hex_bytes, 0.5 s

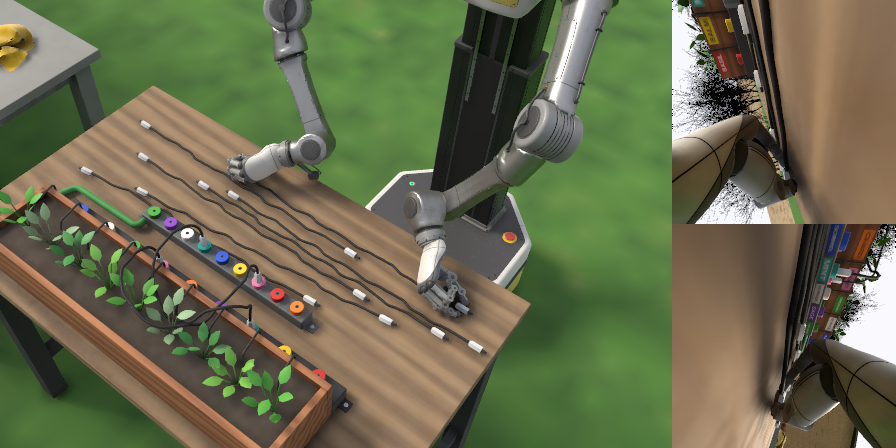R -228 1330 1302, -65 44 62, -68 3 -73, 8, tips 16 33 134, 17 66 134, 7 47 80, -11 43 71. L 294 1330 881, 72 44 -54, 61 -3 79, 10, tips 16 -32 134, 16 -68 135, 7 -47 81, -11 -44 71. Base. Camera 1340, 1 77 64, 100 -2 0

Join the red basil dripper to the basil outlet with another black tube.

803804801800800800FFE8148558028067C58088008008008008008008027FC802800800800FC680E7B77F580A846808800800800800800800800800800
